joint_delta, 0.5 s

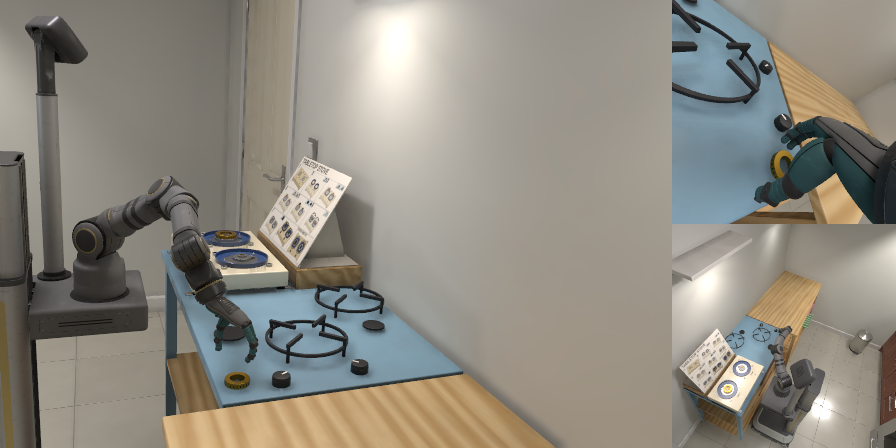R joints 37 55 -58 71 77 54 -60, 308 -535 49, -1 1 -100, 69 -73 -1, 63, tips 13 1 105, 18 77 105, 4 77 105. Torso joints 489. Base. Camera 52 -1647 605, 37 90 -24, 93 -36 7

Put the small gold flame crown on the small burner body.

R595583511335499512585501t500500500i500500500m500501501
